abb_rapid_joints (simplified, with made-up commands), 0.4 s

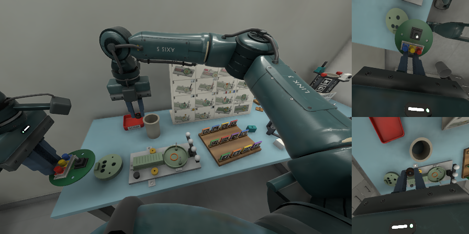R joints 107 14 -92 85 -75 93 -102, 460 -8 156, 3 -1 -100, -11 -99 0, 20. L joints 101 54 -76 128 110 -104 -18, 325 188 163, 0 0 -100, -100 10 0, 14. Torso joints 256. Base. Head -19 40. Camera 110 -27 413, 72 -25 -64, -32 -95 0
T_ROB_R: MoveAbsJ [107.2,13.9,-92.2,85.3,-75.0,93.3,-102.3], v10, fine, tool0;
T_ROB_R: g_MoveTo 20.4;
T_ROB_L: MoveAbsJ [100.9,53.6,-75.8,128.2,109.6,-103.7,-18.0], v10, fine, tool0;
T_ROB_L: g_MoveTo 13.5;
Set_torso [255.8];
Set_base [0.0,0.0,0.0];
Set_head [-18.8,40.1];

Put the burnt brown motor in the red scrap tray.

T_ROB_R: MoveAbsJ [103.9,0.5,-93.9,53.9,-79.6,93.5,-120.4], v400, fine, tool0;
T_ROB_R: g_MoveTo 14.1;
T_ROB_L: MoveAbsJ [100.9,53.7,-75.8,128.2,109.7,-103.6,-18.0], v10, fine, tool0;
T_ROB_L: g_MoveTo 7.5;
Set_base [-0.1,-0.1,0.0];
